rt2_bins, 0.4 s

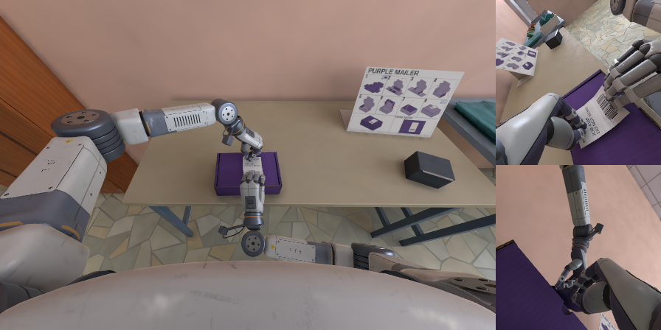R 443 -12 885, 92 -16 -35, 38 20 90, 0, tips 15 41 124, 20 53 125, 4 51 126, -12 47 121, -27 50 110. L 533 -8 879, -5 10 -99, -2 99 10, 0, tips 14 -39 124, 22 -48 125, 4 -49 125, -12 -51 121, -28 -53 110. Base. Head 0 54. Camera 123 0 1401, 58 0 -81, 0 -100 0

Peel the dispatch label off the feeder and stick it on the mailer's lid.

0 128 128 128 128 128 128 255 128 128 128 128 128 128 128 128 128 128 128 128 128 128 128 128 126 120 128 128 128 255 128 126 127 128 129 128 128 129 128 128 128 128 128 128 128 128 128 128 128 128
